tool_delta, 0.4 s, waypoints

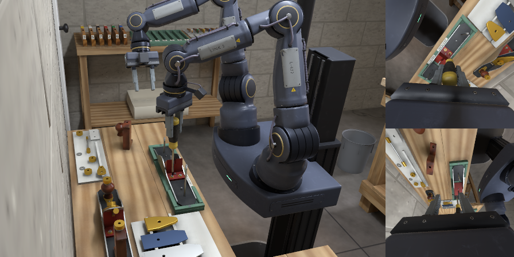R -137 518 1261, 16 86 -48, 95 0 30, 46. L -25 558 1029, 2 100 -1, -62 0 -79, 29. Base. Camera 1612, 3 47 88, 100 -6 0

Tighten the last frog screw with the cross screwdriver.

R500500500 L500502504499500604471 B500500500
